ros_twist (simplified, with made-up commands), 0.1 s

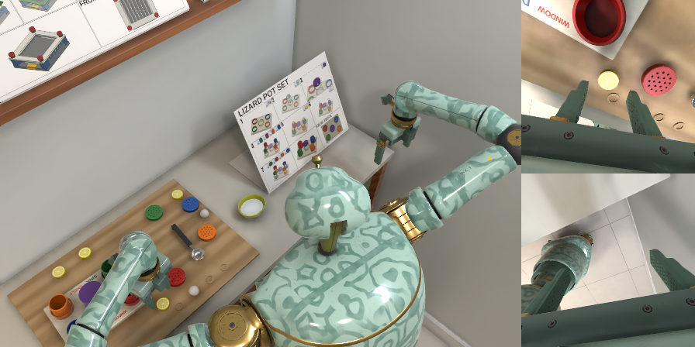R 305 -458 185, -1 1 -100, 0 -100 -1, 110. L 359 308 69, -6 -3 -100, 40 -91 0, 54. Base. Camera -231 405 1199, 52 -37 -77, -58 -81 0

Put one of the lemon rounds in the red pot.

right_twist: {linear: {x: 0.000, y: 0.000, z: 0.000}, angular: {x: 0.00, y: 0.00, z: 0.00}}
right_gripper: {position: 0.110}
left_twist: {linear: {x: -0.009, y: -0.008, z: -0.030}, angular: {x: 0.00, y: 0.00, z: 0.00}}
left_gripper: {position: 0.054}
cmd_vel: {linear: {x: 0.000, y: 0.000}, angular: {z: 0.00}}
